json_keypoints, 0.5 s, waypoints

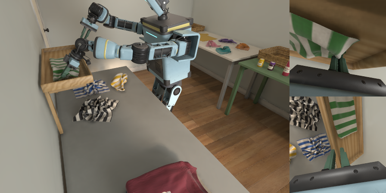R 558 -169 1275, 57 0 -82, 82 1 57, 16. L 744 148 1164, 67 -5 -74, 3 100 -4, 3. Base. Camera 715 1145 1611, -36 -75 -56, -90 44 0
{"right": {"points": [490.0, -168.4, 1373.8, 543.9, -168.8, 1265.1, 573.1, -168.4, 1285.4]}, "left": {"points": [663.9, 153.9, 1253.0, 744.4, 159.3, 1163.4, 743.6, 135.9, 1164.4]}, "base": [0.0, 0.0, 0.000]}

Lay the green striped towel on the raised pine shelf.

{"right": {"points": [490.7, -168.6, 1373.8, 544.5, -168.9, 1265.1, 573.7, -168.5, 1285.4]}, "left": {"points": [664.9, 157.6, 1260.5, 744.7, 161.5, 1170.4, 744.0, 141.5, 1171.2]}, "base": [0.1, 0.0, 0.000]}
